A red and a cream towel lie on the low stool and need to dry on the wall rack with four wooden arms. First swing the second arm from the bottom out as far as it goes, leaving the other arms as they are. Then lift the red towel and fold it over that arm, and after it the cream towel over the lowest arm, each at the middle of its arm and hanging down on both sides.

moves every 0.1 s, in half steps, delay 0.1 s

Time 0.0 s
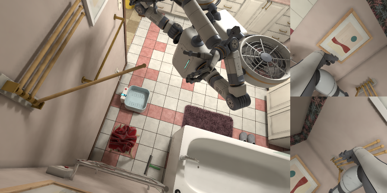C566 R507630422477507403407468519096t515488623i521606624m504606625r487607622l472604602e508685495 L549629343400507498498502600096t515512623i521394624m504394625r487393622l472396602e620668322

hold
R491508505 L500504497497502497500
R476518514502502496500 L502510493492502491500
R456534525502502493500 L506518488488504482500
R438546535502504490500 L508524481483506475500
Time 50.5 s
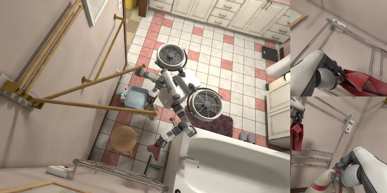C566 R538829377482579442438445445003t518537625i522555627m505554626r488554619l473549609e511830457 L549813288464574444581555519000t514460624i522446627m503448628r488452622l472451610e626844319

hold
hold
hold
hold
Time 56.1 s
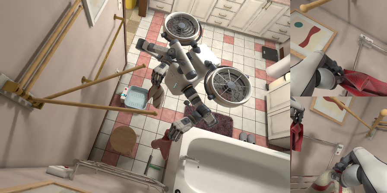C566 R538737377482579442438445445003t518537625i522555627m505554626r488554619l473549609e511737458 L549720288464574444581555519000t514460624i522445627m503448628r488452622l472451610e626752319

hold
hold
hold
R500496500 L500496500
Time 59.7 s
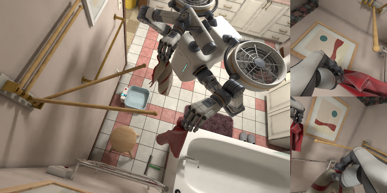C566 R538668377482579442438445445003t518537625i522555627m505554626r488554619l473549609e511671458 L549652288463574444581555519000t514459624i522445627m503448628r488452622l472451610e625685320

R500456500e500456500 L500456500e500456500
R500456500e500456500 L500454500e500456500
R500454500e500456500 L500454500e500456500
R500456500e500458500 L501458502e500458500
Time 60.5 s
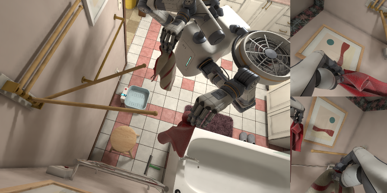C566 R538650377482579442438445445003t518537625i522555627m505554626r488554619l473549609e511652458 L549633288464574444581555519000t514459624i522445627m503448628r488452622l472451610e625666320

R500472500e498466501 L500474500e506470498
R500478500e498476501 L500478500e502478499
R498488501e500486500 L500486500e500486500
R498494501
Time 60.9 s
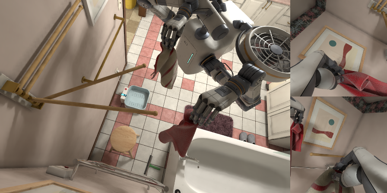C566 R538644377482579442438445445003t518537625i522555627m505554626r488554619l473549609e511645458 L549628288463574444581555519000t514459624i522445627m503448628r488452622l472451610e626660319

hold
hold
hold
hold
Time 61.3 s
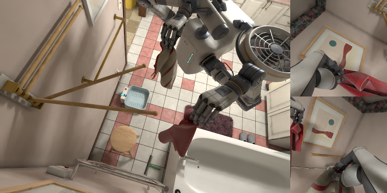C566 R538644377482579442438445445003t518537625i522555627m505554626r488554619l473549609e511644458 L549628288464574444581555519000t514459624i522445627m503448628r488452622l472451610e626659319

hold
hold
hold
hold
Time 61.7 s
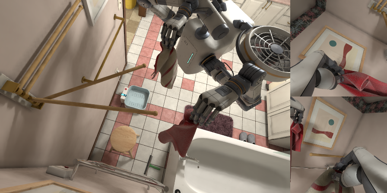C566 R538644377482579442438445445003t518537625i522555627m505554626r488554619l473549609e511644458 L549628288464574444581555519000t514459624i522445627m503448628r488452622l472451610e626659319

hold
L479502499500502503500
L451508496498506504500
L421514492497510505500
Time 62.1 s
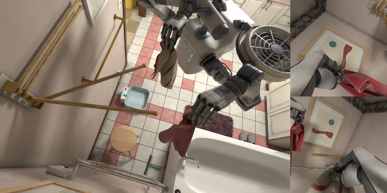C566 R538644377482579442438445445003t518537625i522555627m505554626r488554619l473549609e511644458 L546628288462574444581556518000t514459624i522445627m503448628r488452622l472451610e625659319

L400516491496512508500
L393518491496512511500
L393518491496512511500e455494498
L393518494496512511500
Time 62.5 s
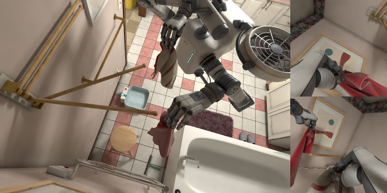C566 R538644377482579442438445445003t518537625i522555627m505554626r488554619l473549609e511644458 L525632286453570446579561510000t514459624i522445627m503448628r488452622l472451610e617658318

L395516500494512512500
L395516507493512513500
L397516516494510515500
L398516523494510515500
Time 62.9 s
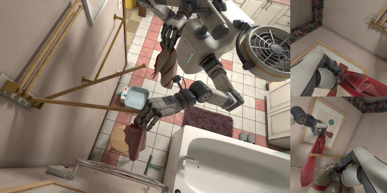C566 R538644377482579442438445445003t518537625i522555627m505554626r488554619l473549609e511644458 L501636286443563448574567500000t514459624i522445627m503448628r488452622l472451610e605658318

L400514529494508515500e439500513
L401514536494508518500e437500517
L400514542492508519500
L399516543494508518500
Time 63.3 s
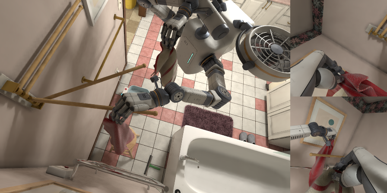C566 R538644377482579442438445445003t518537625i522555627m505554626r488554619l473549609e511644458 L479639293433554449566575493000t514459624i522445627m503448628r488452622l472451610e591658321

L404512544493508516500
L416512549492508512500
L433512557493512508500
L462510567493516498500
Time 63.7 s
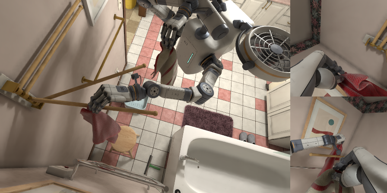C566 R538644377482579442438445445003t518537625i522555627m505554626r488554619l473549609e511644458 L461641302426545451558580486000t514459624i522445627m503447628r488452622l472451610e574662327

L487508577493520488500
R503498500 L503510580492520483500e513466507
L507516579493520482500
L506532565496518485500
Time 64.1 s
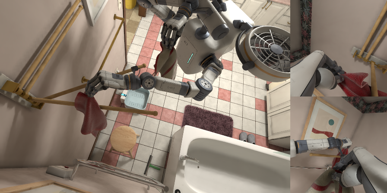C566 R538644377482579442438445445003t518537625i522555627m505554626r488554619l473549609e511644458 L455644318422548459560575473000t514458624i522445627m503448628r488452622l472451610e572658330

L503550549498514488500
L502570532501508492500
L501582520501506494500
L500586513502506496500
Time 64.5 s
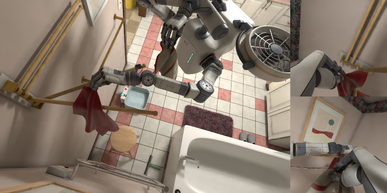C566 R538644377482579442438445445003t518537625i522555627m505554626r488554619l473549609e511644458 L456657330423554466564569466000t514458624i522445627m503448628r488452622l472451610e574660328

L501584507
L500582503500502497500
L499580498500502497500
L499578496
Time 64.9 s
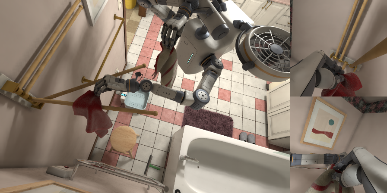C566 R538644377482579442438445445003t518537625i522555627m505554626r488554619l473549609e511644458 L456672331423556468564568465000t514458624i522445627m503448628r488452622l472451610e574672324

L499578496
L499578496
L498578491
L498578491502500499500
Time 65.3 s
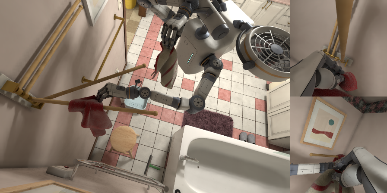C566 R538644377482579442438445445003t518537625i522555627m505554626r488554619l473549609e511644458 L456691330424556469564568464000t514458624i522445627m503448628r488452622l472451610e574685322

L499576493
L499578493
L498574491
L498560494500502500500
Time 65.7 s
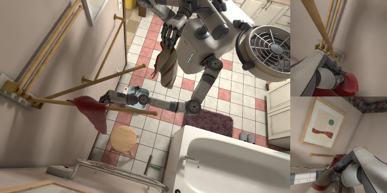C566 R538644377482579442438445445003t518537625i522555627m505554626r488554619l473549609e511644458 L456708328424557469565567464000t514458624i522445627m503448628r488452622l472451610e575698323

L497544497
L499522498
L500508500
hold
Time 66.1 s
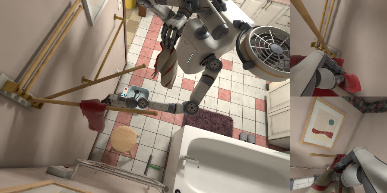C566 R538644377482579442438445445003t518537625i522555627m505554626r488554619l473549609e511644458 L456716328424557470564567464000t514458624i522445627m503448628r488452622l473451610e575705325

hold
hold
hold
hold
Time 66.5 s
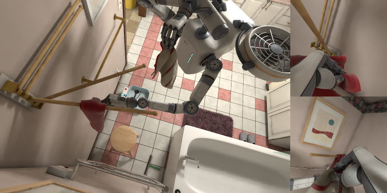C566 R538644377482579442438445445003t518537625i522555627m505554626r488554619l473549609e511644458 L456716328424557470565567464000t514458624i522445627m503448628r488452622l473451610e575706325

hold
hold
hold
hold
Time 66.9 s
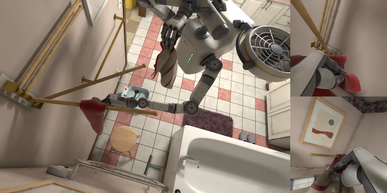C566 R538644377482579442438445445003t518537625i522555627m505554626r488554619l473549609e511644458 L456716328424557470565567464000t514458624i522445627m503448628r488452622l473451610e575706325

hold
hold
hold
hold
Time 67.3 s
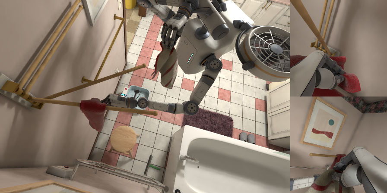C566 R538644377482579442438445445003t518537625i522555627m505554626r488554619l473549609e511644458 L456716328424557470565567464000t514458624i522445627m503448628r488452622l473451610e575706325

hold
hold
hold
hold
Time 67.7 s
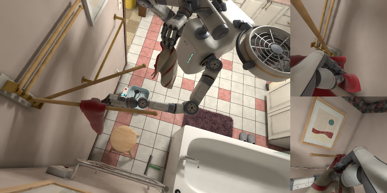C566 R538644377482579442438445445003t518537625i522555627m505554626r488554619l473549609e511644458 L456716328424557470565567464000t514458624i522445627m503448628r488452622l473451610e575706325

hold
hold
hold
hold
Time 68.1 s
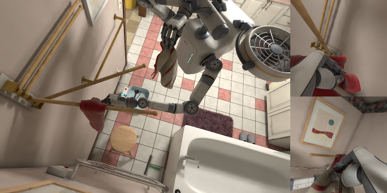C566 R538644377482579442438445445003t518537625i522555627m505554626r488554619l473549609e511644458 L456716328424557470565567464000t514458624i522445627m503448628r488452622l473451610e575706325

hold
hold
hold
hold
